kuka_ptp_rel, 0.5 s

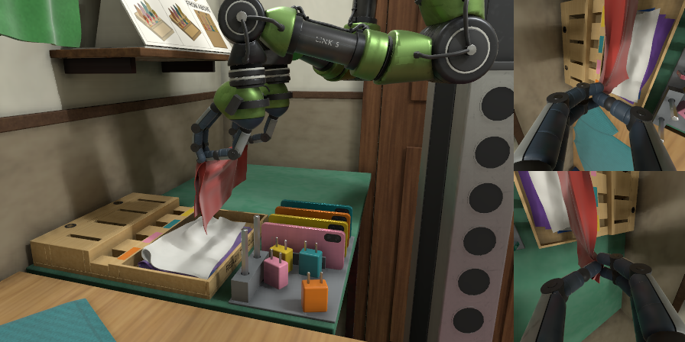R joints -52 -1 107 4 -108 64, 379 54 202, 57 -12 -82, 80 -15 58, 0, tips 0 -6 141, 12 5 146, -12 7 145. L joints 8 -17 122 -1 -109 -20, 413 240 202, 56 -13 -82, -80 16 -58, 0, tips 0 -1 139, 12 -3 143, -12 -4 144. Torso joints 804. Base. Camera 251 914 350, 10 -96 -25, -99 -11 -1

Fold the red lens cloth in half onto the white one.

R: PTP_REL {A1 -5.05, A2 6.03, A3 -7.92, A4 0.07, A5 2.31, A6 5.43}
L: PTP_REL {A1 10.72, A2 1.66, A3 -2.09, A4 -0.77, A5 0.75, A6 -11.19}
